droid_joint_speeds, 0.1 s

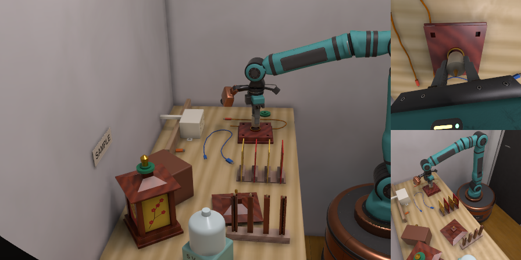R joints 22 -1 109 0 72 -22, 594 -217 880, 0 0 -100, 0 100 0, 34. Camera 984 1448 1723, -7 -88 -46, -99 10 -5

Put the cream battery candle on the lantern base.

[0.00, 0.01, 0.03, 0.00, -0.04, 0.00, 0.78]
